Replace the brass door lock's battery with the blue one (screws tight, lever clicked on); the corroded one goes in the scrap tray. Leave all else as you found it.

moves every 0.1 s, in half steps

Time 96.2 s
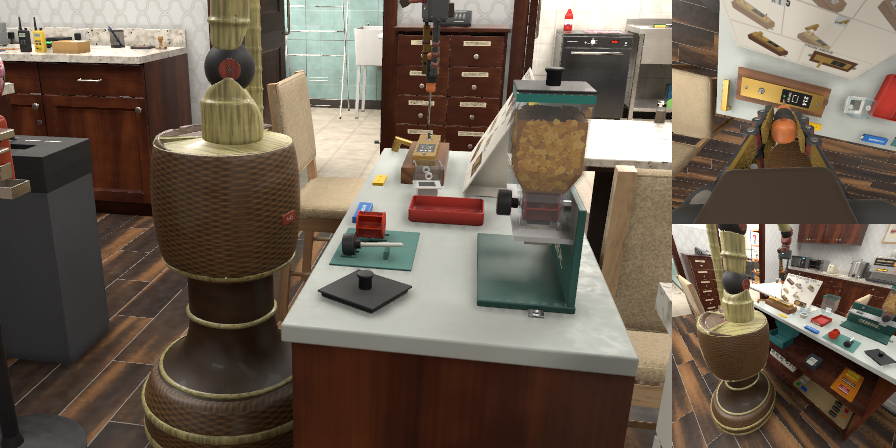C519 R560551713500600500499500400030e461445698

R486496453498604500500
R486496451500606500500
R486498449500606500500
R484498450500606500500
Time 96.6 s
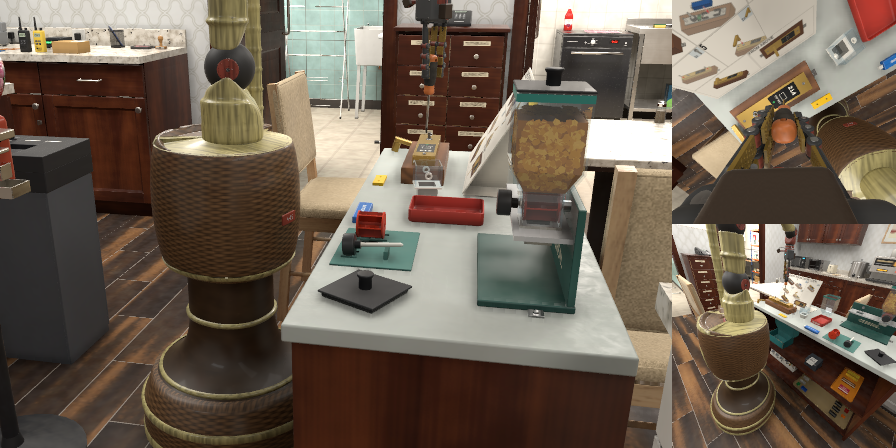C519 R558551702500600500427500432030e459444695

R484496454500606500500
R484496456500606500500
R485498460498604500500
R485502464498604500500
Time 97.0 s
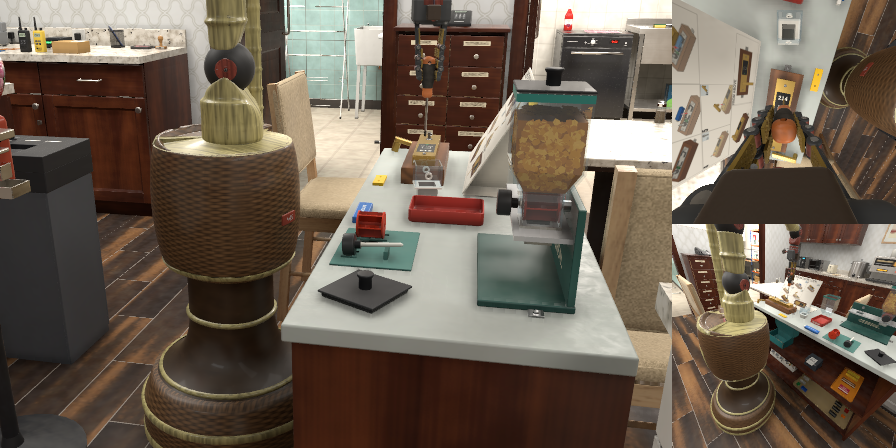C519 R555551692500600500400500505030e456443693

R486506469498606500500
R489510475500606500500
R488512481500604498500
R490514487500596498500
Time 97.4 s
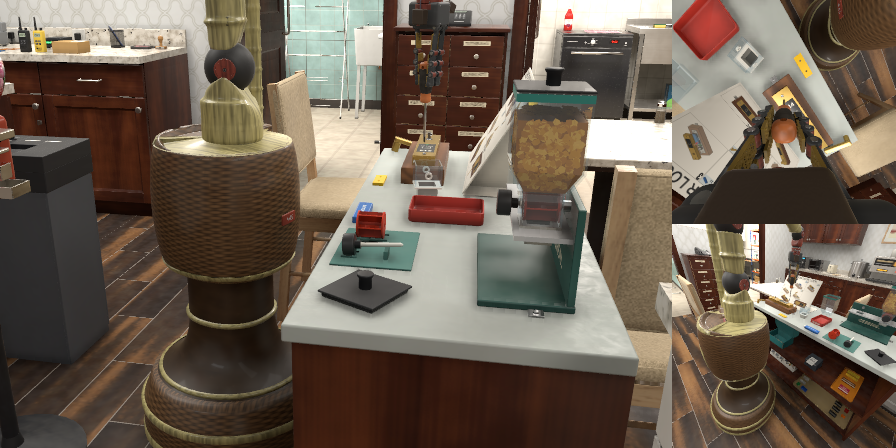C519 R553554687500600500434500576030e455443692

R493512491500580500500
R496506497500548500500
R498500498
hold
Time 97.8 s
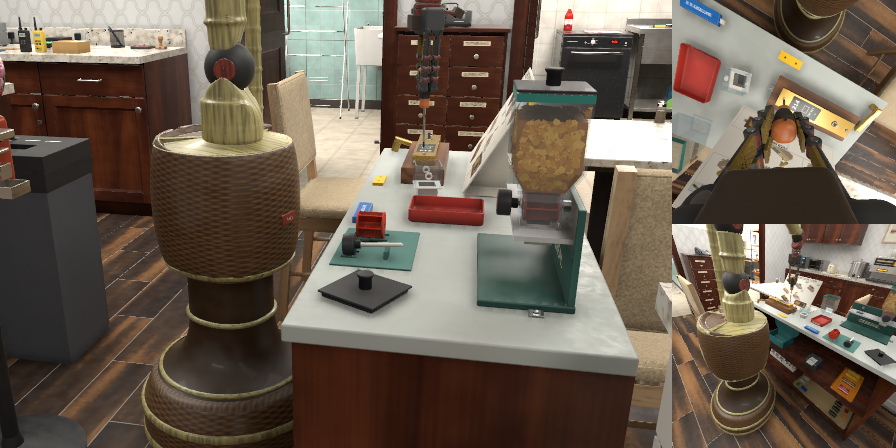C519 R552556686500600500468500595030e456444692

hold
R500500500
R504506500
R504508500
